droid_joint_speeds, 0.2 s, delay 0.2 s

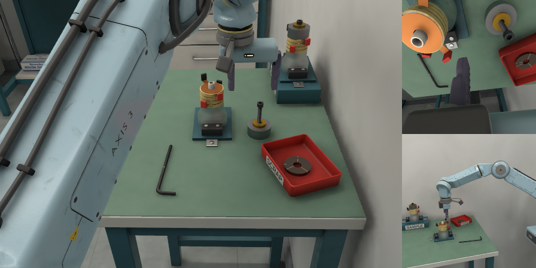R joints 23 54 10 59 -31 80 -37, 687 -210 122, -1 0 -100, 1 -100 0, 72. Torso joints 536. Camera 7 -191 504, 80 6 -60, 5 -100 -4

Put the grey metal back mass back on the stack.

[0.03, 0.02, 0.00, 0.04, 0.02, -0.07, 0.01, 0.00, 0.001]
